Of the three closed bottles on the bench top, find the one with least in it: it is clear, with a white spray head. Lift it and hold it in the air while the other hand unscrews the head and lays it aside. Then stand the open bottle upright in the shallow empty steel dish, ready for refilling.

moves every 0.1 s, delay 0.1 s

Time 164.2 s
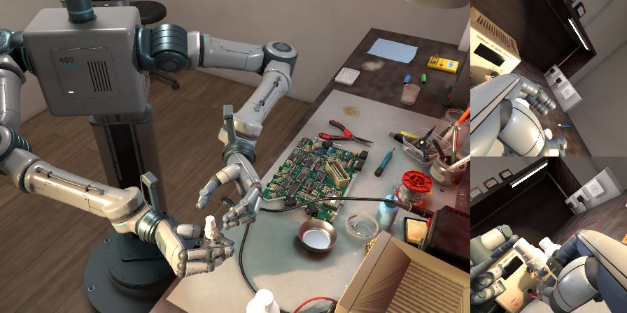C540 R497646358599512504505489401003t514534621i523555621m505549620r492529563l482531556e372641420 L491625362433507426426499567042t515481622i524424623m507424623r492469578l482467570e530627496

L502497500496507503500
L501498500497504501500
hold
L500499500
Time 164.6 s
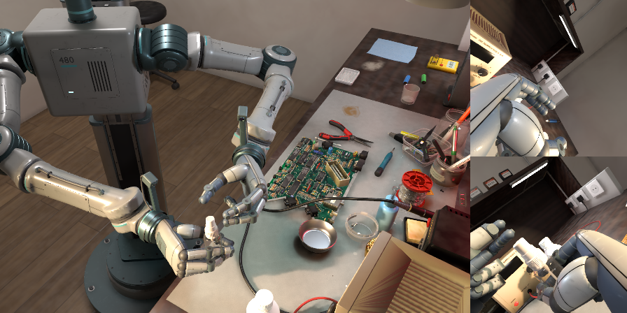C540 R497646358599512504505489401003t514534621i523555621m505548620r492529563l482531556e372641420 L491624363426500433433500574042t515481622i524424623m507424623r492469578l482467570e529630496

hold
Li500499500
Lt515494501i500489500m500496501r500499501
Lt541473494i501467494m499484502r499494515l499498507
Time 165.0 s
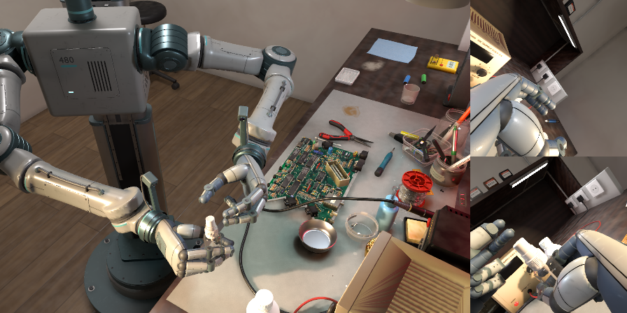C540 R497646358599512504505489401003t514534621i523555621m505548620r492529563l482531556e372641420 L491624363426500433433500574042t515481622i524424623m507424623r492469578l482467570e529629496

Lt552452479i502452483m499451493r493454539l493482525
Lt539436462i502450473m498436478r492415531l481444530
Lt504435455m498450478r491404504l477422509
Lt487455467m499476484r497433484l484434492
